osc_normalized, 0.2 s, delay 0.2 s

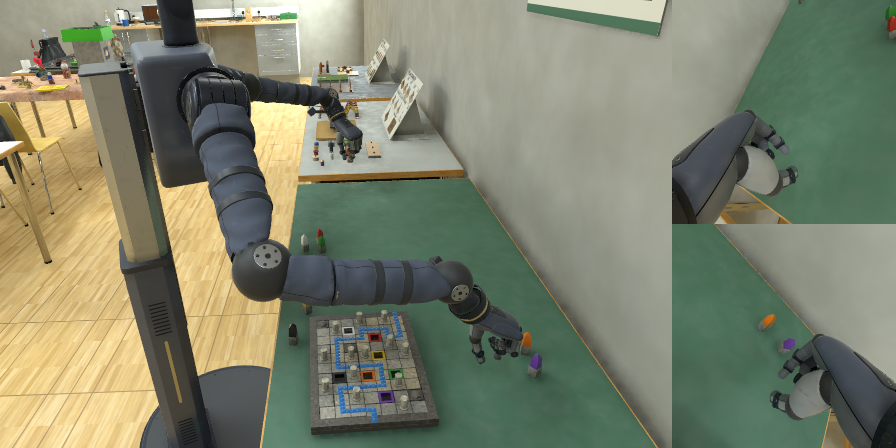R 458 -572 73, -1 -1 -100, 99 -16 -1, 9, tips 15 30 124, 15 64 126, 6 43 74, -10 41 66, -22 39 59. L 601 399 143, 0 0 -100, -37 93 0, 8, tips 15 -30 124, 15 -64 126, 6 -43 74, -10 -40 66, -21 -39 60. Base. Camera -73 -1124 732, 33 82 -46, 92 -39 -3

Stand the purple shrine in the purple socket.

[0.218, -0.047, 0.006, 0.002, 0.001, 0.218, 0.81, 0.000, 0.000, 0.000, 0.000, 0.000, 0.000, 0.000, 0.000, 0.000, 0.000, 0.000, 0.000, 0.000, 0.000, 0.000, 0.000, 0.000, 0.000, 0.000, 0.000, 0.000, 0.83, 0.000, 0.000, 0.000, 0.000, 0.000, 0.000, 0.000, 0.000, 0.000, 0.000, 0.000, 0.000, 0.000, 0.000, 0.000, -0.002, 0.001, 0.000]
